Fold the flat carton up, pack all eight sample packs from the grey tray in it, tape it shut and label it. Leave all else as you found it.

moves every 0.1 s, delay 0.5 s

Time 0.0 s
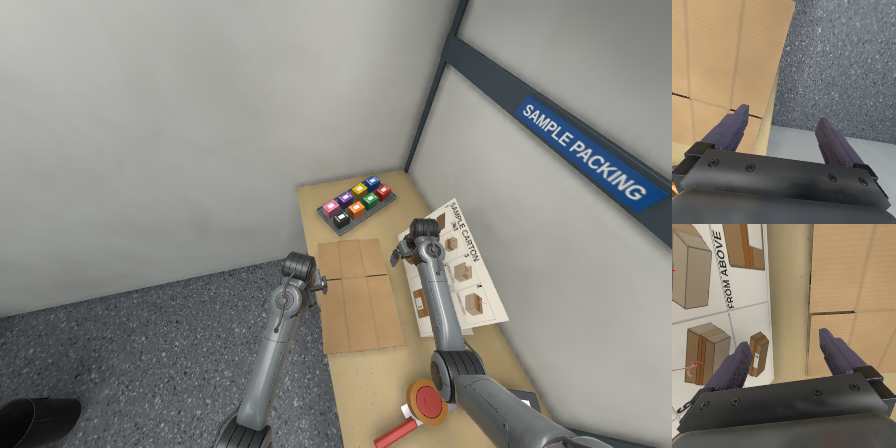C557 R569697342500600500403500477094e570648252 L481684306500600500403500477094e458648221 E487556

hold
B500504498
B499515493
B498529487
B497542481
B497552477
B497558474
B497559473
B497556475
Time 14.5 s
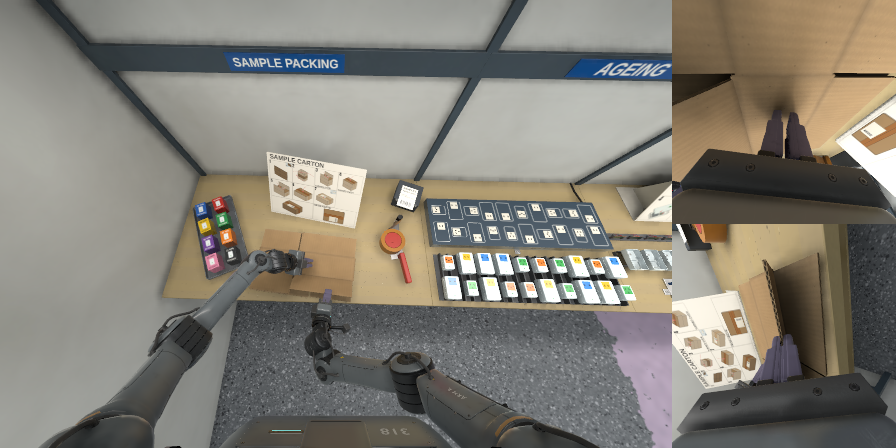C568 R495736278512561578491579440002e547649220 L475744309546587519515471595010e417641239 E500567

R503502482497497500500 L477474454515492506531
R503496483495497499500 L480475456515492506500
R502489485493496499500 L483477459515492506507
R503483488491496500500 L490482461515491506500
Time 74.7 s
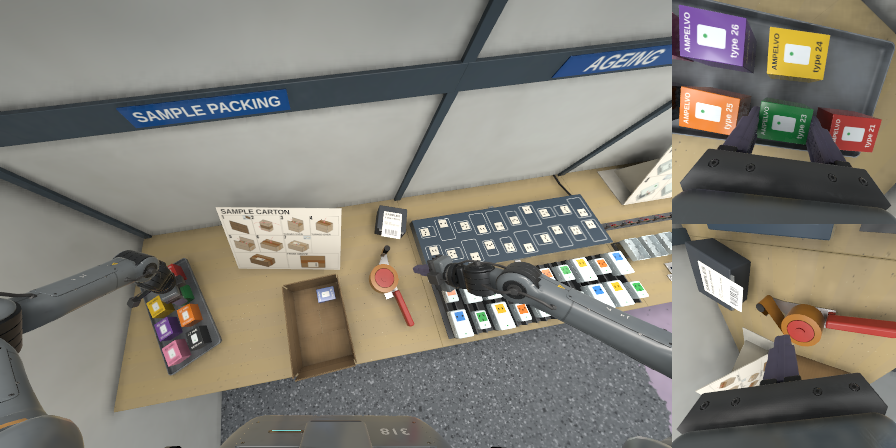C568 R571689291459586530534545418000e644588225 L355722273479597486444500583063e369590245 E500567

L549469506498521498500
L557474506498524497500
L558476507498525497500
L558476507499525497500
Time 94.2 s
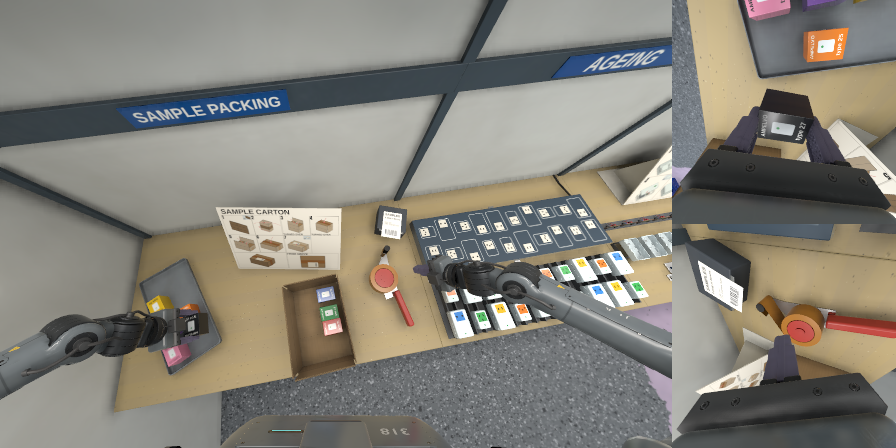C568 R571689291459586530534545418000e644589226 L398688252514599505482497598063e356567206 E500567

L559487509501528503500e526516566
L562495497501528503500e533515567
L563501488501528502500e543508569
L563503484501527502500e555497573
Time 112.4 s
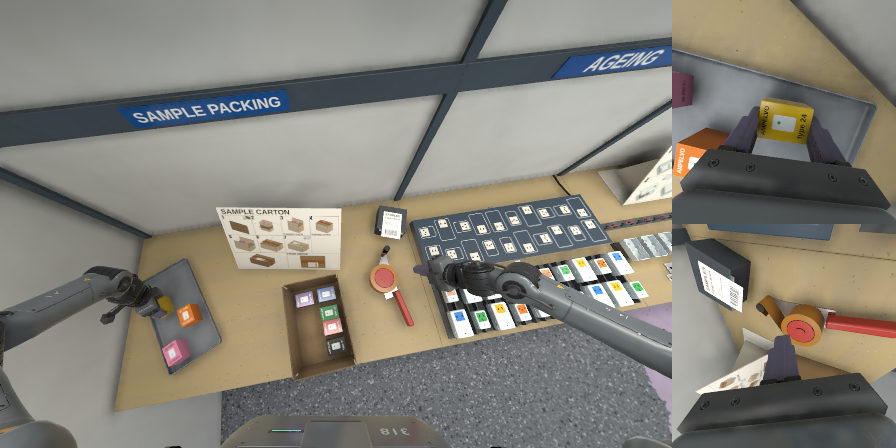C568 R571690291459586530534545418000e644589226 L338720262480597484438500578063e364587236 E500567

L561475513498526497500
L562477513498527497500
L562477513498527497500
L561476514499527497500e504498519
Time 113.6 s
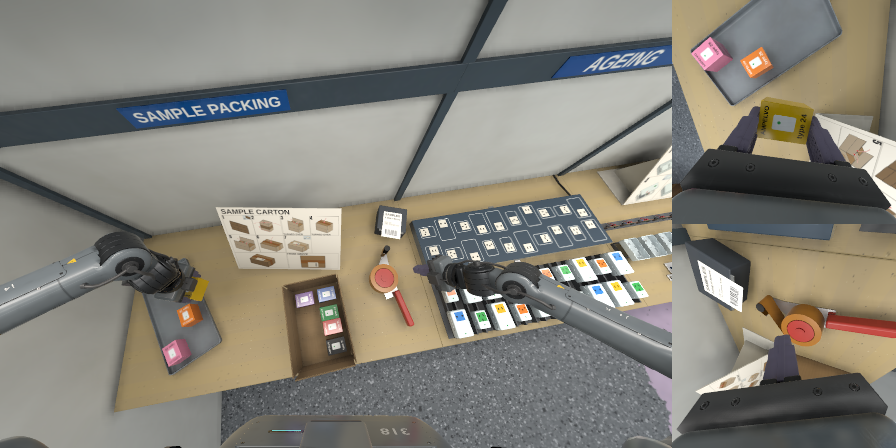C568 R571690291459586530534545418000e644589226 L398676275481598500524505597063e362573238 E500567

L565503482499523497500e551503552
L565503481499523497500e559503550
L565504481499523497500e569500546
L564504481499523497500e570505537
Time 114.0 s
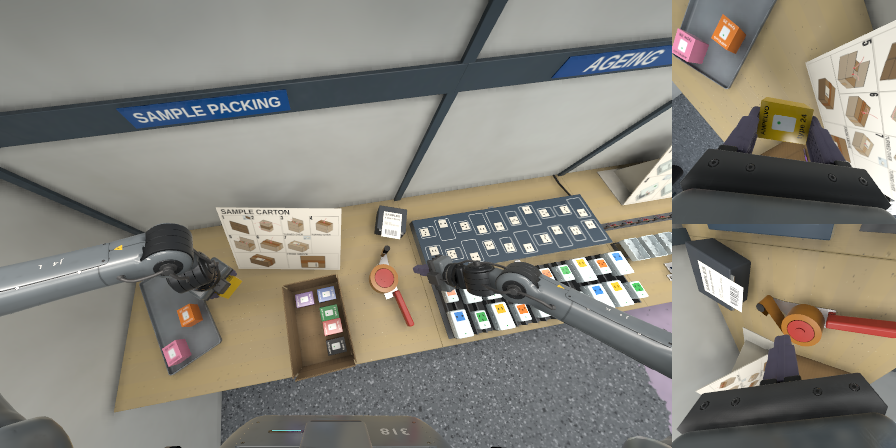C568 R571689291459586530534545418000e644588226 L427670275487599504561505579063e374571260 E500567

L565503481499523497500e572505529
L560503482499522497500e572498520
L537501489499513498500e545494510
L512500496499504499500e513498502
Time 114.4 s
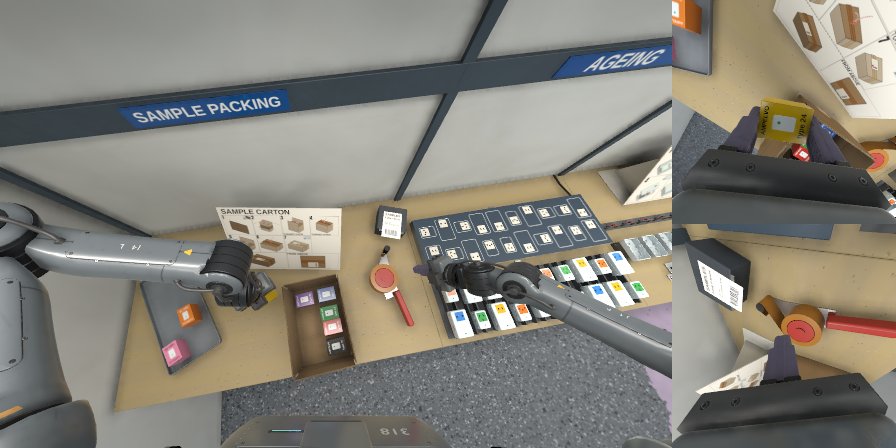C568 R571689291459586530534545418000e644588226 L455672267492600506585503553063e401571282 E500567

hold
hold
L499517500501500501500
L497534499502500502500
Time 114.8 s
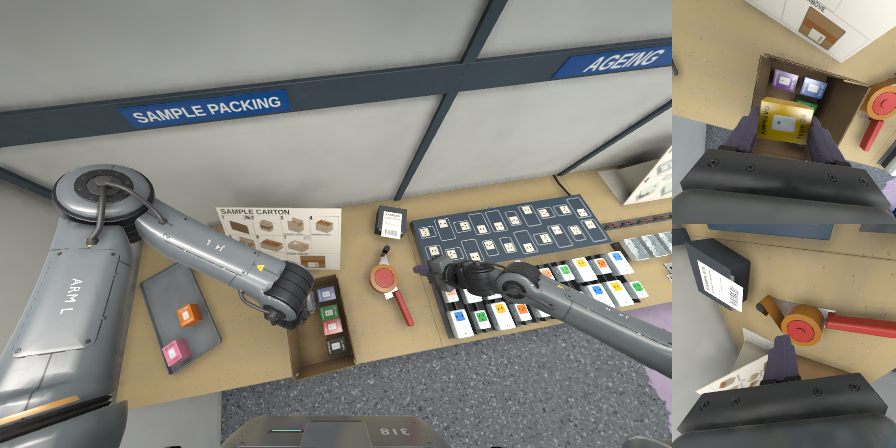C568 R571689291459586530534545418000e644588226 L482673260498600507597500522063e429571292 E500567

L494541495505500504500
L490542492509500506500
L490543490511501507500
L490542490510501506500
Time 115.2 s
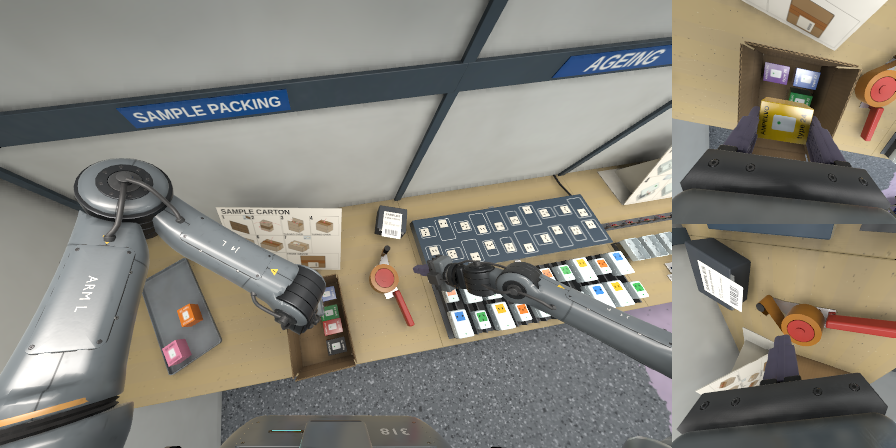C568 R571689291459586530534545418000e644588226 L483674259499600506598500522063e430574291 E500567

L493541494506500504500
L497538498503500502500
L499534500e495525489
L500530500e483527487
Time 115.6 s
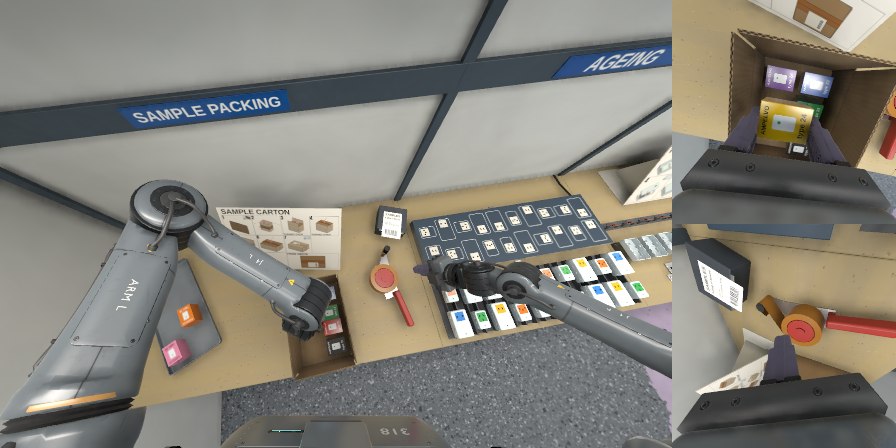C568 R571689291459586530534545418000e644589226 L479693257491598516598505522063e441590289 E500567

L500523500e480525487
L500516500500500500510e483519489
L500508500500500500508e490510494
hold
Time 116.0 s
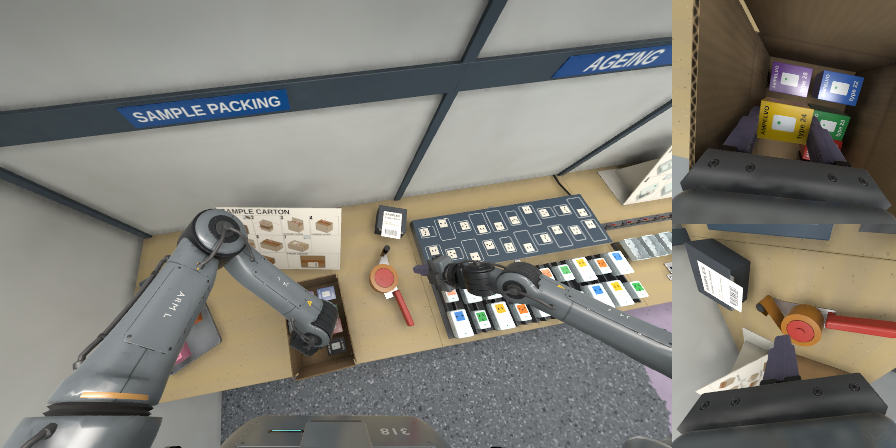C568 R571689291459586530534545418000e644588226 L477711255486596524597509521063e445604284 E500567

hold
hold
hold
hold
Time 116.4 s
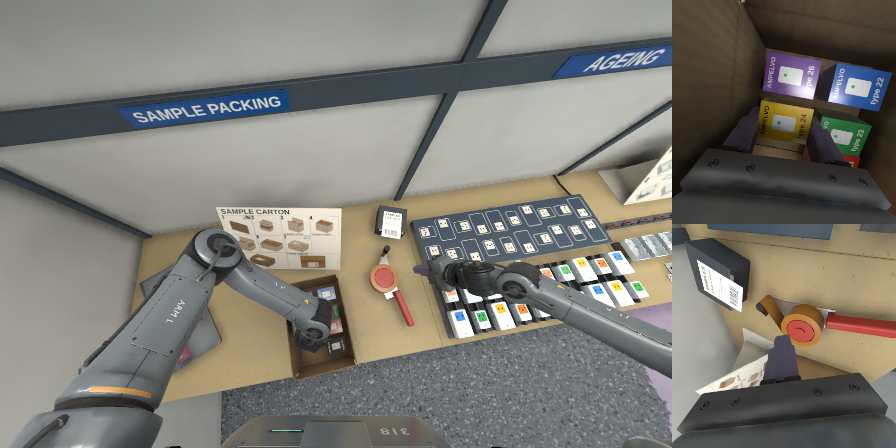C568 R571689291459586530534545418000e644589226 L477720255486596524597509522063e438612279 E500567

hold
L501476500499500499500e491493503
L502450502498500498500e490479511
L505439506495500496500e494458521
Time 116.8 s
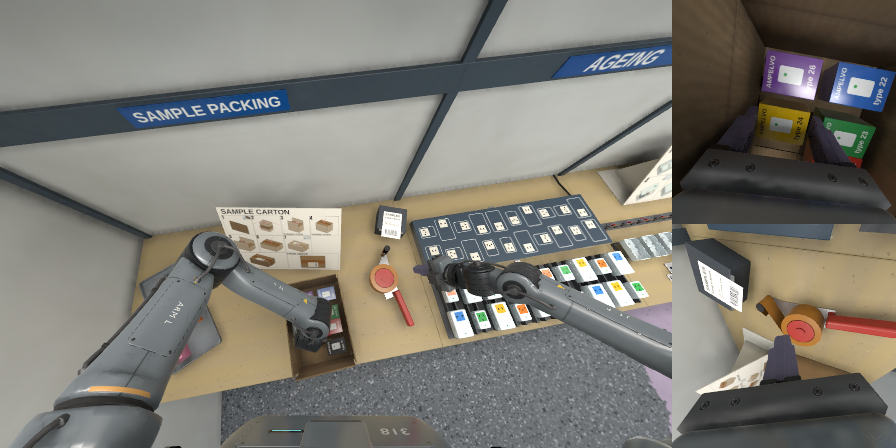C568 R571689291459586530534545418000e644588226 L477720255486596524597509521071e438612279 E500567

L508437509492499494500e491441525
L505436511490497494500e480436520
L496441511490494494503e467438511
L471462514494485495500e446453497
L447485517497476498505
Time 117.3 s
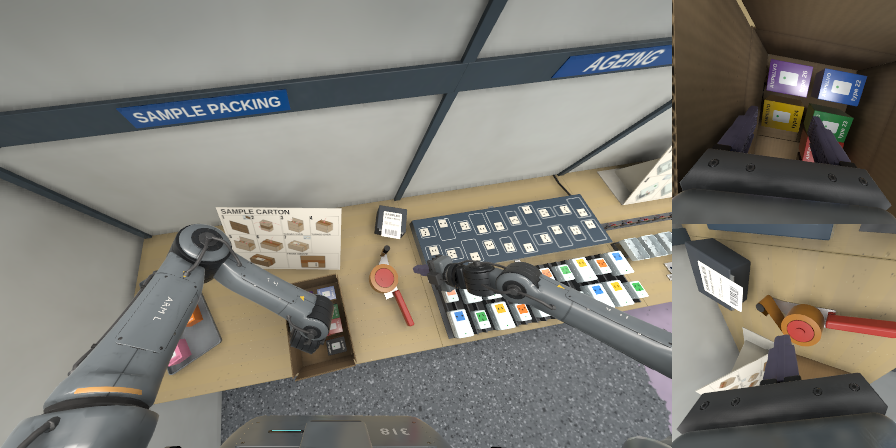C568 R571689291459586530534545418000e644589226 L479702255490598520598506521071e435602284 E500567

L436497517498472500500
L434500517500472500500
L435502517500472500500
L435503516500471500503e436498443
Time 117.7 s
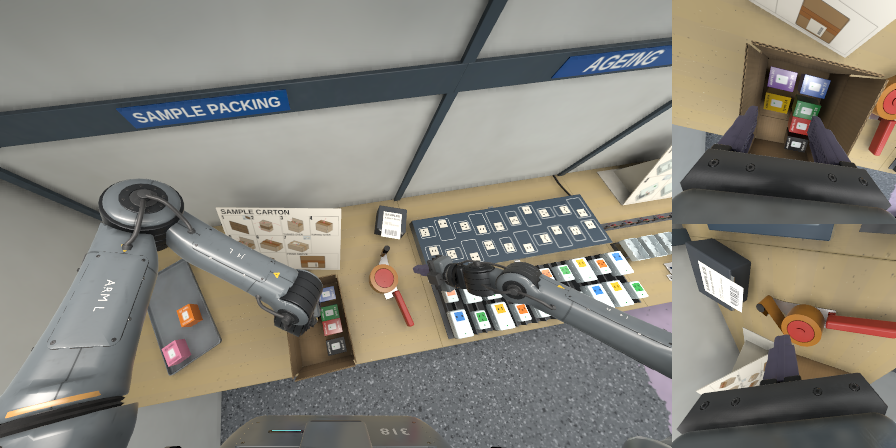C568 R571689291459586530534545418000e644589225 L475679261497600508595500533074e420577289 E500567

L434505512500470501500
L433509505500470501500
L435513498501470501500
L437517491500469500500
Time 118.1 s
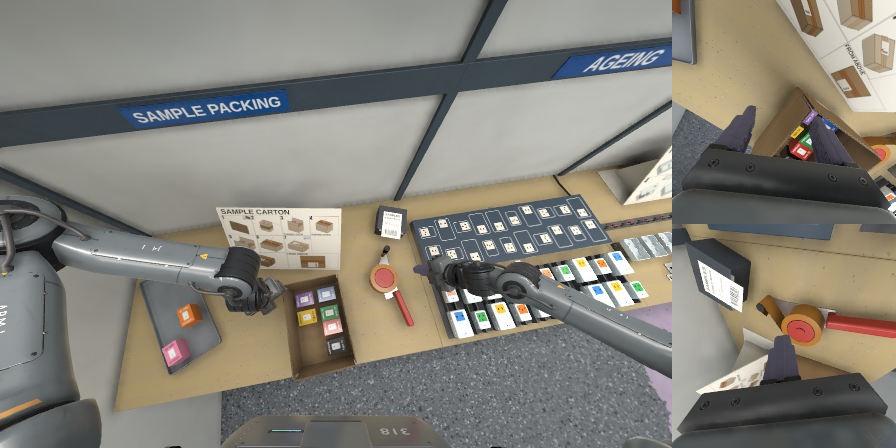C568 R571689291459586530534545418000e644588226 L446679269495600505572500569076e386572272 E500567

L439521484500469500500e478506442
L440523480501469501500
L441523478500470501500
L442523479500470501500
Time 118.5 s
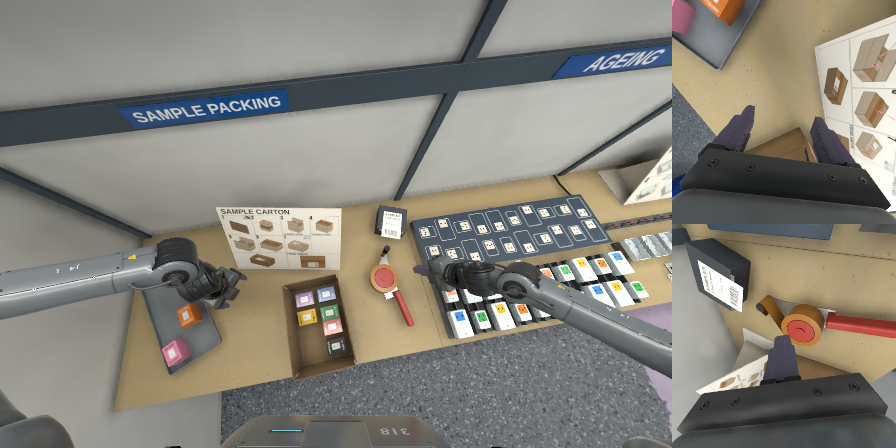C568 R571689291459586530534545418000e644588225 L417682272493600502534500594079e365572245 E500567

L444525480501471501500
L449528481501473500500
L466534487500482500500
L483537494500491501500
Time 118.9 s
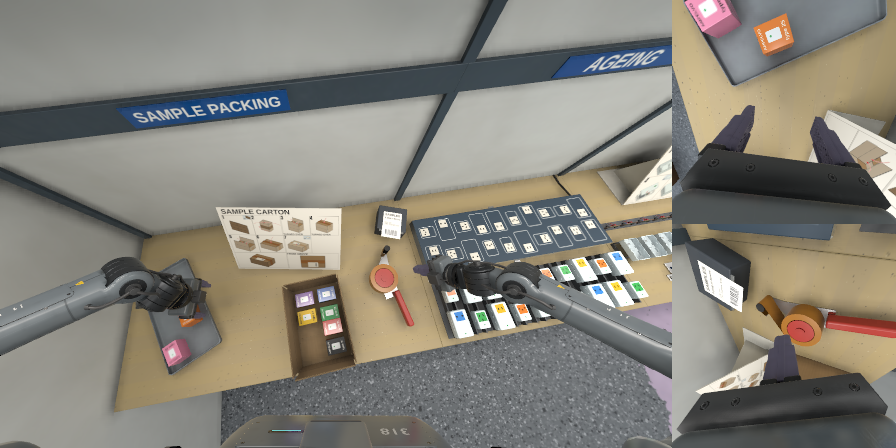C568 R571690291459586530534545418000e644589226 L390692263492600498486501599079e358574223 E500567

L496524499
L499507500
hold
hold
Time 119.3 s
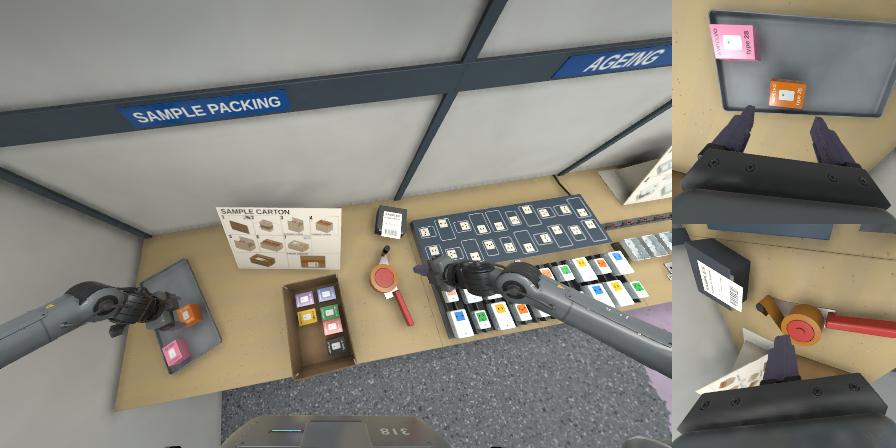C568 R570690291459586530534545417000e644589226 L369705255493600495450501587079e357575219 E500567

L501500500
hold
hold
L501500499
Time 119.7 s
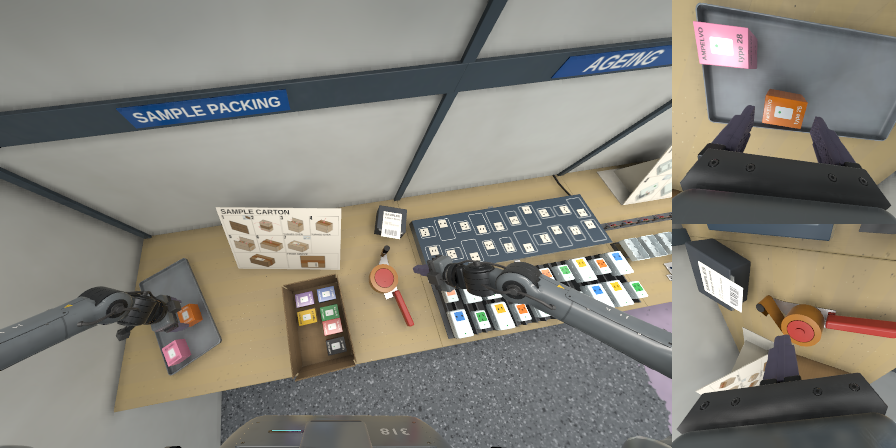C568 R571690291459586530534545418000e644589226 L367711255492600495448500585079e358577223 E500567

hold
hold
hold
L499512500
L499523500e505516513
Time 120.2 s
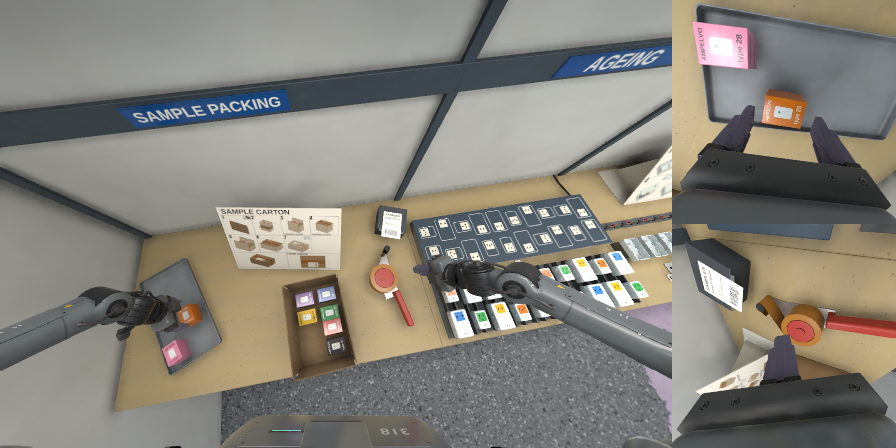C568 R571690291459586530534545418000e644589226 L367711255492600495448500585079e358577222 E500567

L501524500
L501519500
L500512501
L500506500500500500479
hold
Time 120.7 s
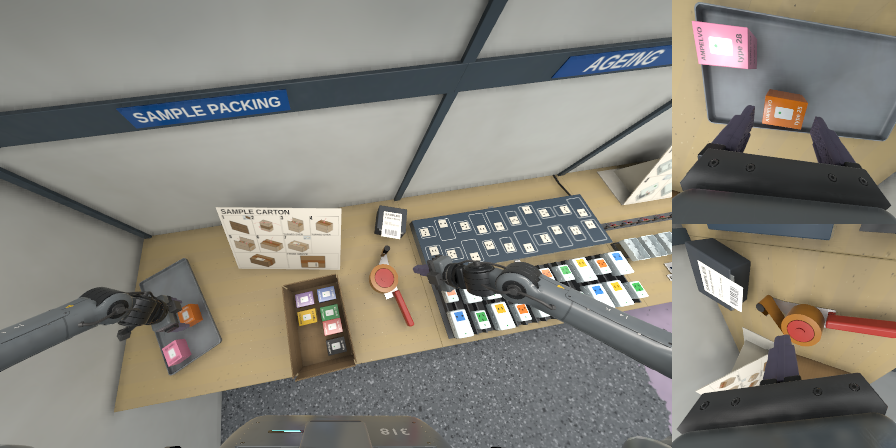C568 R571690291459586530534545418000e644589226 L367715255492600495448500585079e359581225 E500567

hold
L500500500
hold
hold
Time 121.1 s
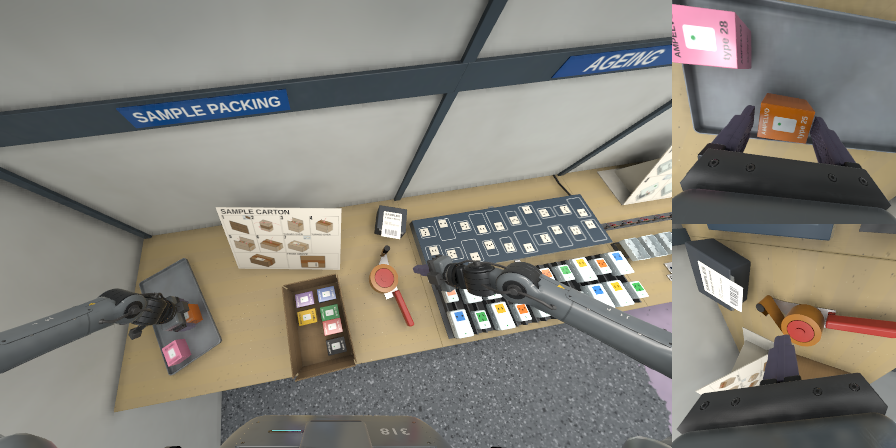C568 R571689291459586530534545418000e644588226 L367722255492600495448500585079e361584229 E500567

L500497500
L500478500500500500492
L500456500
L504447503500503499504
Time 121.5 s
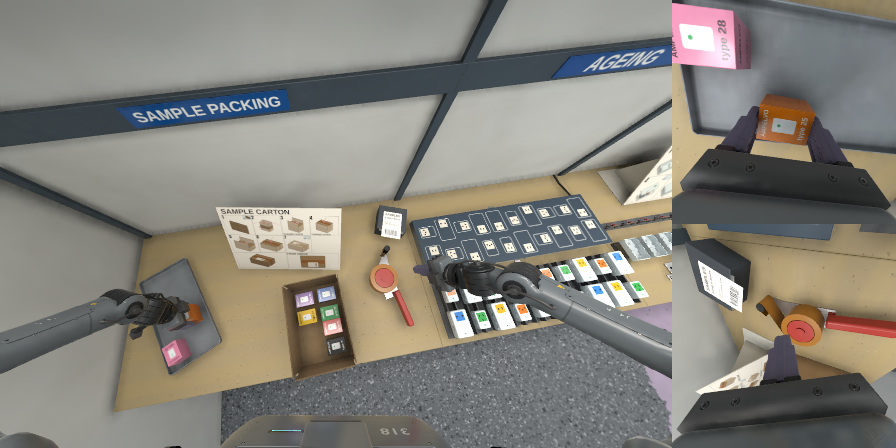C568 R571689291459586530534545418000e644588226 L367722255492600495448500585064e361584229 E500567

L512448506500507499500
L528456513500515499500
L541463520499523499500
L548466525499527499500
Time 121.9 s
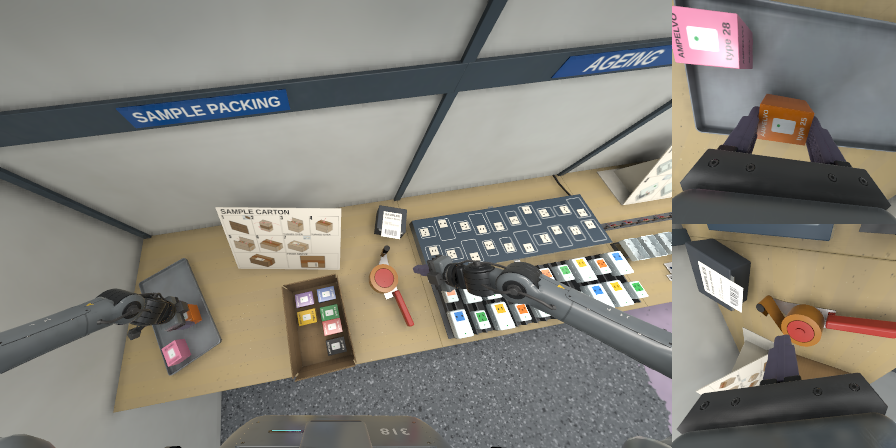C568 R571689291459586530534545418000e644588226 L367716255492600495448500585063e358579222 E500567

L550467526499528499500
L550468525499528499500
L550468523500528499500e508500536
L552471520500528499500e510499540
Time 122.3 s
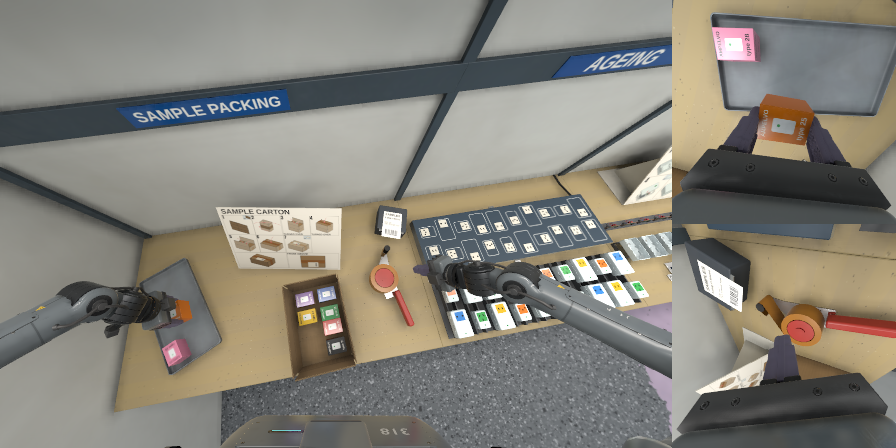C568 R571689291459586530534545418000e644588226 L376694259493600497463500593063e357572215 E500567

L555475515499528499500
L559484504499528499500
L562492495500528499500
L562499486499527499500e531502555
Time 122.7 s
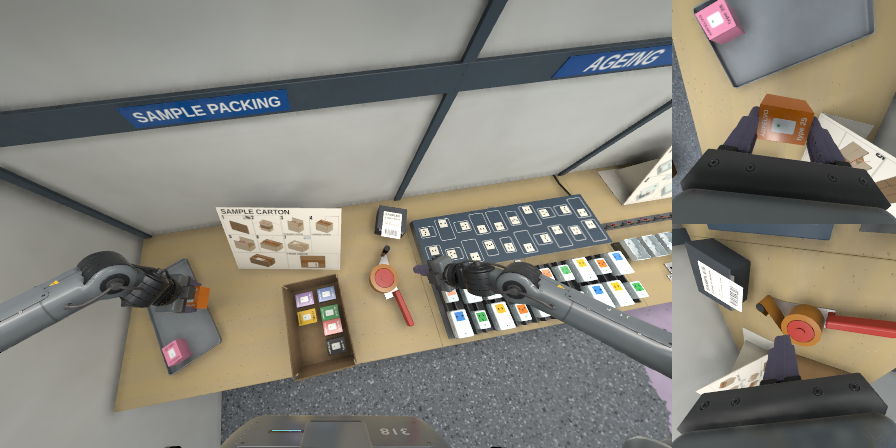C568 R571689291459586530534545418000e644588226 L398680270494600499505501600063e359573227 E500567

L562502482499525499500e540495561
L560502482500525499500e550498559
L560503481499525499500e560499557
L561503480499525499500e568499553
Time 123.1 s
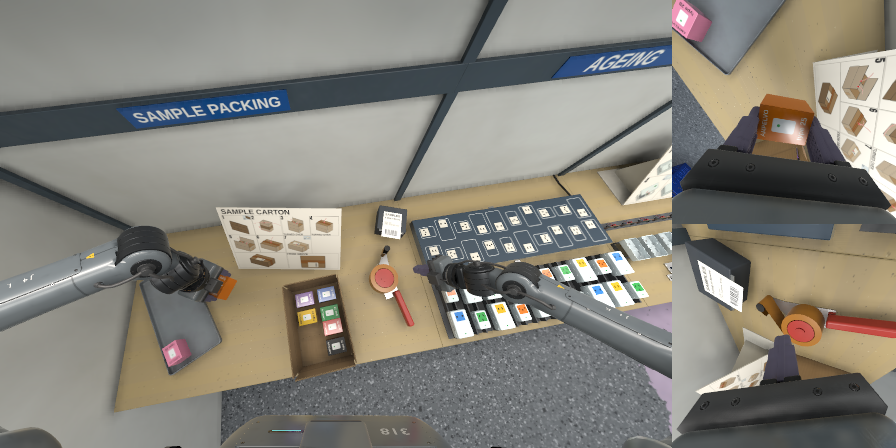C568 R571689291459586530534545418000e644589226 L423671274495600501547501588063e367575248 E500567

L562503481500525498500e577499544
L561503481499525498500e579498534
L556503482499523499500e572503523
L535501488500514499500
